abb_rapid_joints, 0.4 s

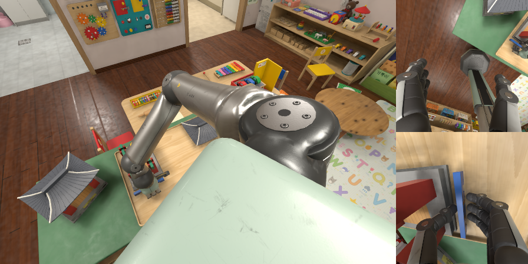R joints 71 25 -124 97 -50 -37 3, 440 -161 28, 23 -10 -97, -88 40 -25, 18, tips 0 -18 145, 23 17 147, 0 17 146, -23 17 146. L joints -28 133 38 132 -64 27 -107, 404 270 443, 0 0 -100, 0 -100 0, 126, tips 0 76 145, 23 -74 147, 0 -74 147, -23 -74 147. Torso joints 876. Base. Head -55 53. Camera 97 -59 834, 34 -49 -80, -82 -57 0
T_ROB_R: MoveAbsJ [70.6,25.4,-123.5,96.9,-50.5,-36.6,3.3], vmax, fine, tool0;
T_ROB_R: g_MoveTo 17.8;
T_ROB_R: Set_thumb [0.0,-18.1,144.7];
T_ROB_R: Set_index [23.0,17.2,146.7];
T_ROB_R: Set_middle [0.0,17.4,146.4];
T_ROB_R: Set_ring [-23.0,17.0,146.5];
T_ROB_L: MoveAbsJ [-28.3,133.4,37.8,132.1,-63.7,27.2,-106.8], vmax, fine, tool0;
T_ROB_L: g_MoveTo 126.1;
T_ROB_L: Set_thumb [0.0,75.7,144.9];
T_ROB_L: Set_index [23.0,-74.1,146.5];
T_ROB_L: Set_middle [0.0,-74.1,146.5];
T_ROB_L: Set_ring [-23.0,-74.1,146.5];
Set_torso [876.5];
Set_base [0.0,0.0,0.0];
Set_head [-55.0,53.3];

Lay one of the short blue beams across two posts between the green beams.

T_ROB_R: MoveAbsJ [70.6,25.4,-123.5,96.8,-50.4,-36.5,3.2], vmax, fine, tool0;
T_ROB_R: g_MoveTo 8.5;
T_ROB_R: Set_thumb [0.0,-14.1,144.7];
T_ROB_R: Set_index [23.0,10.8,146.7];
T_ROB_R: Set_middle [0.0,11.6,146.4];
T_ROB_R: Set_ring [-23.0,11.1,146.5];
